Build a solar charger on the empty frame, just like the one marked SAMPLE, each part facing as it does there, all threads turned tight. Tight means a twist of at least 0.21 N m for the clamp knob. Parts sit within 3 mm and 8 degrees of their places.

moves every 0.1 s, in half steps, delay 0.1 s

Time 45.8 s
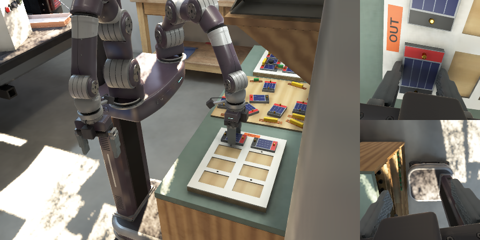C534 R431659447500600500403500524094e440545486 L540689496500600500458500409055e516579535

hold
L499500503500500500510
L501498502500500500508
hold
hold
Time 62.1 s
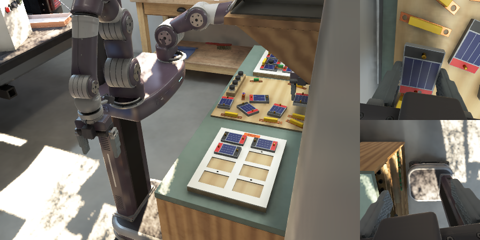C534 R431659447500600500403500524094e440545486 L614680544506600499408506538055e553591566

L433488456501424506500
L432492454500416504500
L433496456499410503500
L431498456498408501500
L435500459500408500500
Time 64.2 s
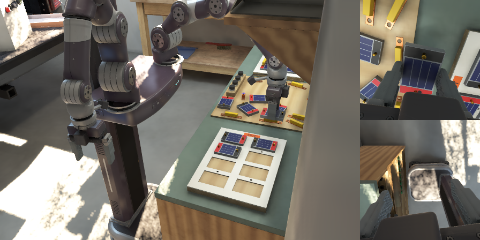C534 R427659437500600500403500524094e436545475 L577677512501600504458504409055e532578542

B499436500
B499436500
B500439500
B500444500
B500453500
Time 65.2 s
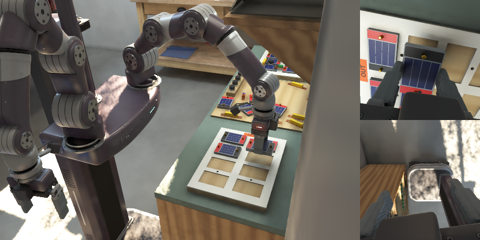C534 R406659391500600500403500524094e416545432 L557677467501600505458505409055e512578498

hold
hold
R496502497
hold
hold
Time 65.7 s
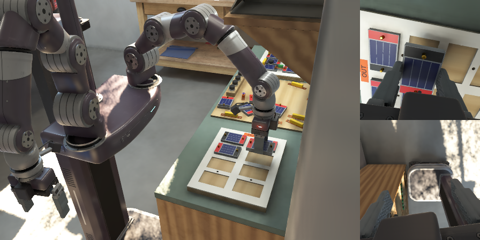C534 R406659392500600500403500524094e416545431 L557677467501600505458505409055e512578498

L500500504
L497510504
L497520504
L497532504
L497538504500498500500
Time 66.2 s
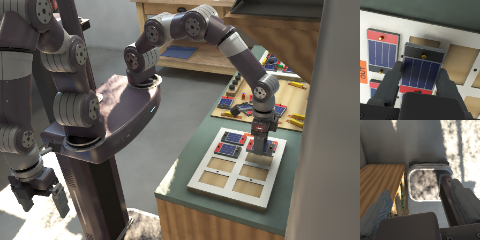C534 R407659392500600500403500524094e416545431 L557680468501600505458505409055e513579497

L497534504
L497522504
L499510503
hold
hold
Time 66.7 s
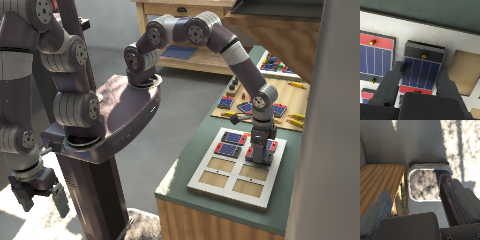C534 R407659392500600500403500524094e416545431 L557687468501600505459505409055e514584496

hold
L498500501
L497504499
L498508501
L498510501
L499508503
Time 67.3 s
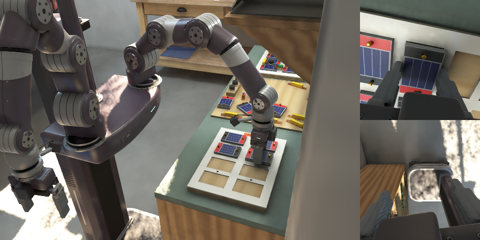C534 R407659392500600500403500524094e416545431 L557689468501600505459505409055e515584496

L499506503
hold
hold
L498498501500500500510
L499496503500500500508
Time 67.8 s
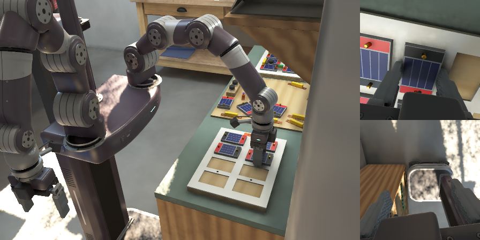C534 R407659392500600500403500524094e416545431 L557690468501600505459505409055e515586495

hold
hold
hold
L498498501
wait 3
L499488503
L500474504
L504454516499494498500
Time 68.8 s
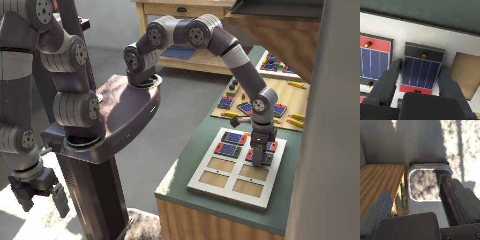C534 R407659392500600500403500524094e416545431 L557689468501600505459505409063e515585496

L510444533497484499506
L525450563497472499500
L540464592500462500500
L548478608500456500500
L548488613497450499500
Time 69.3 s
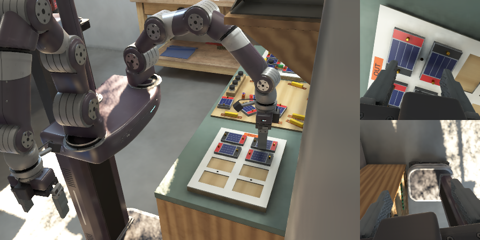C534 R406659392500600500403500524094e416545431 L562678479501600503476504403069e515577504

L549494614497444499500
L549496614499440498500
L548498613499440498500
L548502613499440498500
L548504613499440498500
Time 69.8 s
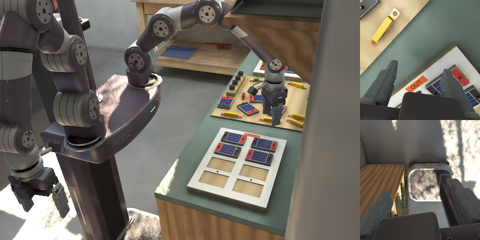C534 R407659392500600500403500524094e416545431 L575676508500600501525501403069e522576521

L547506611499440498500
L546508604499444498500
L542514596500448500500
L533518578500454500500
L523522558499462498500
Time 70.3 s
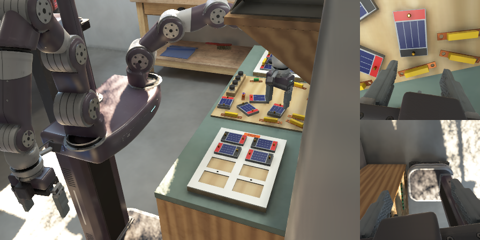C534 R407659392500600500403500524094e416545431 L588678535500600500570500428069e529584536

L514520533499474498500
L506518517500484500500
L501510506502492499500
hold
hold
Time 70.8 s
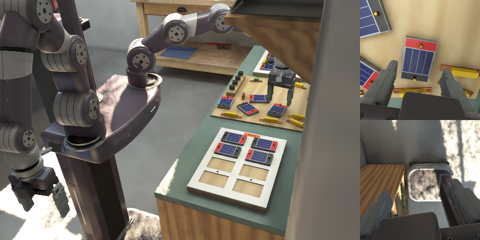C534 R407659392500600500403500524094e416545431 L592683543500600499584500445069e532590540

hold
hold
hold
L496504502
L495512503
L495520503
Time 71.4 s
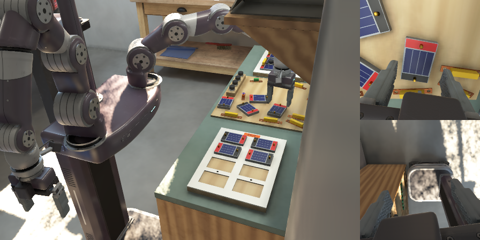C534 R407659392500600500403500524094e416545431 L591684543500600500584500445069e532590540

L495526503
L496530502
L498530501
L497524499
L497516499500500500471
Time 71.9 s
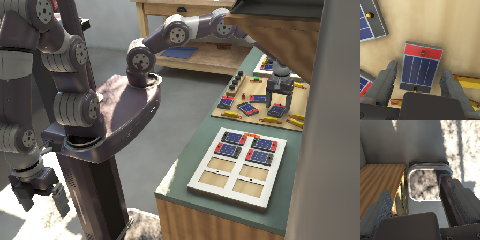C534 R407659392500600500403500524094e416545431 L591691544500600500584500445069e533595541

hold
hold
L498498501
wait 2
L498486501
L499470498
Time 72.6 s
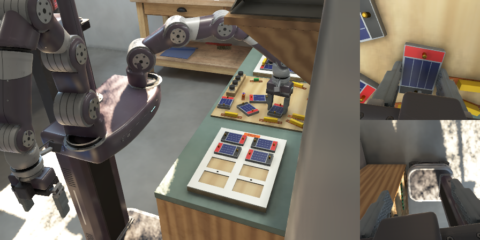C534 R407659392500600500403500524094e416545431 L591693543500600500584500445055e534596541

L496442497500502500500
L487424488500506500500
L461426455500518500500
L433448420498528501500
L416468399499536503500
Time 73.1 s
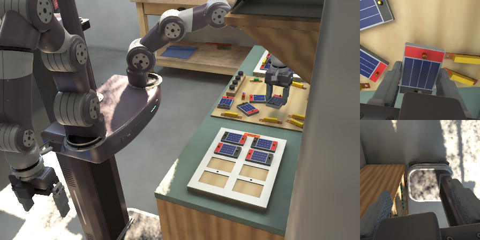C534 R407659393500600500403500524094e416545431 L586678537501600500579499438055e529584538

L412480392499542503500
L410488393501548502500
L410492393501552502500
L410496393499554503500
L410498393498556501500
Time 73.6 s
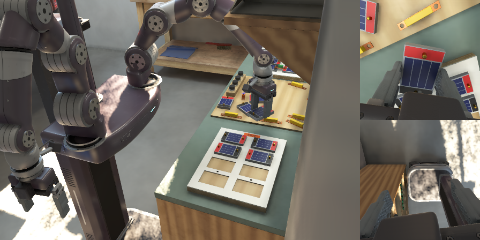C534 R407659392500600500403500524094e416545431 L564674510501600501548500412055e516569524

L410500393498558501500
L410500393499558503500
L410502393499556503500
L413504394498554501500
L416508401498552501500
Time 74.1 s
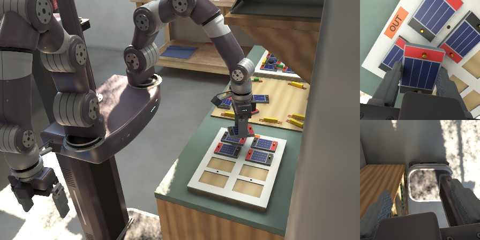C534 R407659392500600500403500524094e416545431 L541675483501600501500501400055e504564509

L424510411498548501500
L438514426499542503500
L451516444499536503500
L469518464498526501500
L482516482498516501500
